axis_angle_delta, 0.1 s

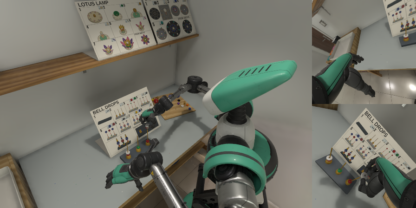R 484 -109 165, 1 0 -100, 97 -23 1, 10, tips 17 30 106, 18 64 108, 7 45 63, -10 43 56, -22 42 51. L 415 299 231, -1 0 -100, -100 0 1, 96, tips 15 12 123, 21 -106 124, 4 -106 125, -13 -107 122, -28 -104 102. Base. Camera 180 654 883, 26 -78 -56, -95 -31 0

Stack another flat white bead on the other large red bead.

right position: 0.0 0.1 -0.5; rotation: 0.45 -0.28 -0.85 0.2; gripper: 0.0; thumb: -0.1 0.3 -0.1; index: 0.1 -0.6 -0.4; middle: 0.0 0.0 0.0; ring: 0.0 0.0 0.0; little: 0.1 0.0 0.0
